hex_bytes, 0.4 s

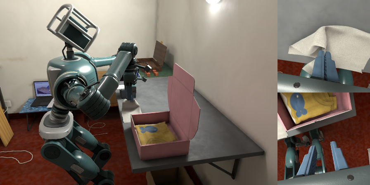R -44 396 869, -1 100 0, 10 0 -99, 30. L -45 586 1222, -1 100 3, 11 3 -99, 2. Base. Camera 666, 0 40 92, 100 0 0

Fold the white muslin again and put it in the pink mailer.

800800800800800800BB28136488B77978177FEFFF800800800
